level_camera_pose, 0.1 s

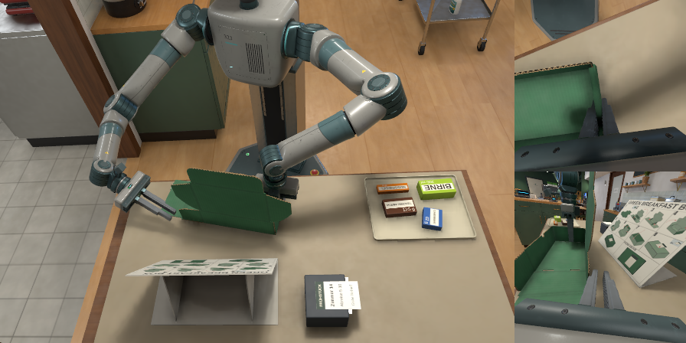R -386 1065 718, 82 38 -41, -45 1 -89, 14. L -38 1112 732, 1 100 -1, 97 -1 -24, 9. Base. Camera 1138, -8 77 63, 100 10 0
R403766430582538459455501411014 L490778433501600499597499476009 B500500500

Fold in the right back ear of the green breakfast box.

R411771428578541453448500415014 L490780433500600500597500476000
